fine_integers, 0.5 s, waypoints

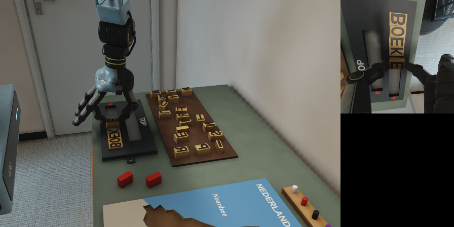R 415 306 55, -13 2 -99, -98 14 13, 36, tips 0 -31 176, 30 110 169, 0 28 178, -30 106 171. Camera 285 -516 536, 32 81 -50, 93 -37 1
41475,30601,5466,20045,-23023,-1544,3616,0,-3135,17569,3034,11003,16887,0,2811,17793,-3034,10560,17069

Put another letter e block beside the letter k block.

41635,30609,4128,20087,-22862,-1547,2150,0,-2725,17483,3034,11423,16562,0,2294,17674,-3034,10583,16997
